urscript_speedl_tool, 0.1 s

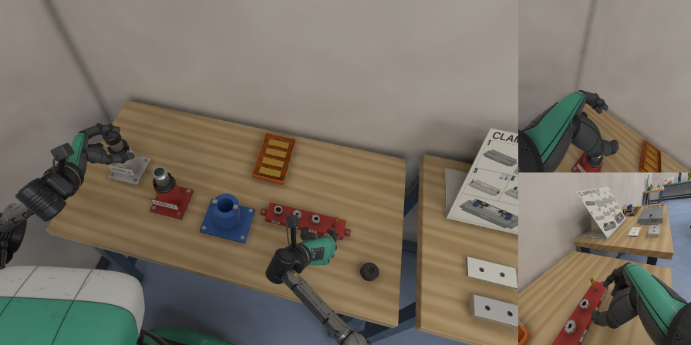R 175 914 374, 7 71 70, 100 0 -10, 34, tips 15 12 125, 15 79 125, 6 44 74, -10 40 66, -21 39 60. L -311 654 479, 66 55 52, 58 6 -81, 63, tips 15 -9 124, 24 -86 125, 6 -87 125, -10 -40 66, -22 -39 60. Base. Camera 1046, 1 85 53, 100 -1 0

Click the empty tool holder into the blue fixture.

speedl(in_tool([-0.044, 0.000, 0.036, 0.00, 0.00, 0.00]), a=5) # right
rq_move(173) # right
set_thumb([0.000, 0.035, -0.001]) # right
set_index([0.000, 0.000, 0.000]) # right
set_middle([0.000, 0.010, 0.007]) # right
set_ring([0.000, -0.010, 0.007]) # right
set_little([0.000, 0.000, 0.000]) # right
speedl(in_tool([-0.171, -0.003, 0.156, 0.32, -0.31, -0.35]), a=5) # left
rq_move(92) # left
set_thumb([0.000, 0.031, 0.000]) # left
set_index([0.000, 0.000, 0.000]) # left
set_middle([0.000, 0.000, 0.000]) # left
set_ring([0.000, 0.000, 0.000]) # left
set_little([0.000, 0.000, 0.000]) # left
set_base([0.000, 0.000, 0.00])
